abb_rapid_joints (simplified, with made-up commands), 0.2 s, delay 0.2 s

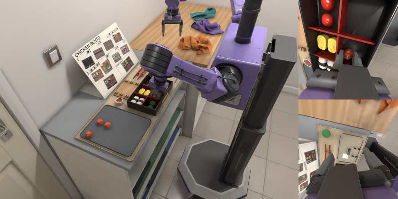R joints 159 39 25 109 110 84 -103, 464 -260 217, 0 0 -100, -93 -37 -1, 94. L joints 130 29 38 130 -82 -54 17, 412 128 33, 25 0 -97, -97 1 -25, 30. Torso joints 739. Base. Camera 34 916 850, 34 -64 -69, -90 -43 -4
T_ROB_R: MoveAbsJ [158.7,38.9,24.8,109.2,109.6,84.4,-103.2], v10, fine, tool0;
T_ROB_R: g_MoveTo 94.0;
T_ROB_L: MoveAbsJ [130.2,28.8,38.0,129.8,-81.9,-53.8,16.6], v10, fine, tool0;
T_ROB_L: g_MoveTo 30.5;
Set_torso [739.4];
Set_base [0.0,0.0,0.0];

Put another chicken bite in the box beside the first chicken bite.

T_ROB_R: MoveAbsJ [158.8,38.8,24.9,109.2,109.7,84.5,-103.2], v10, fine, tool0;
T_ROB_L: MoveAbsJ [138.6,33.5,40.5,130.6,-67.2,-60.1,8.2], v200, fine, tool0;
T_ROB_L: g_MoveTo 29.9;
